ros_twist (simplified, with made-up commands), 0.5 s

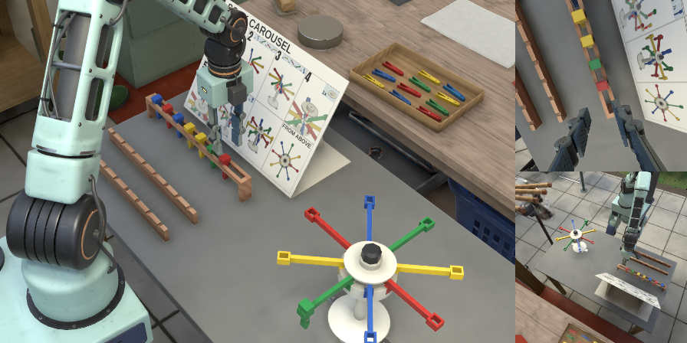R 461 232 150, -1 -1 -100, 100 1 -1, 36. Base. Camera -121 -688 1152, 41 57 -71, 82 -58 0

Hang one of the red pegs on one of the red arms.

twist: {linear: {x: 0.013, y: 0.042, z: -0.081}, angular: {x: 0.00, y: 0.01, z: 0.09}}
gripper: {position: 0.036}
cmd_vel: {linear: {x: 0.000, y: 0.000}, angular: {z: 0.000}}
